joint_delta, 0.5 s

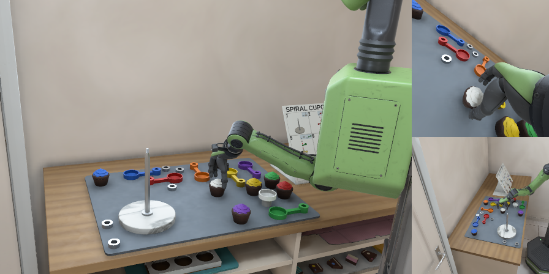R joints 2 29 117 -95 55, 451 -356 65, 0 0 -100, 65 -76 0, 76, tips 15 1 125, 24 92 126, 7 92 125, -10 41 66. Torso joints 776. Base. Camera 96 874 671, 30 -89 -34, -94 -33 5

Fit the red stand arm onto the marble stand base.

R522505522447510499t500500500i500500500m500500500r500500500 B500500500
